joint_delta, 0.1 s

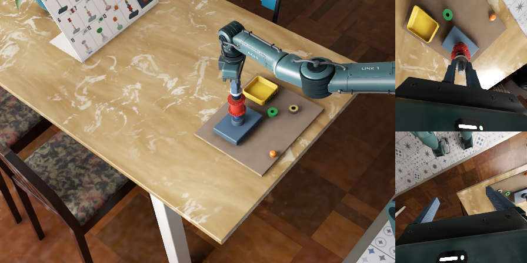R joints 95 7 -77 113 101 -100 108, 286 40 364, 0 0 -100, 0 100 0, 110. L joints 80 47 -84 44 86 -85 35, 567 477 203, -1 1 -100, -61 79 1, 22. Torso joints 466. Camera -449 1240 1573, 54 -32 -78, -60 -79 -9

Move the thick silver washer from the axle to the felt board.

L515509503519495485505478
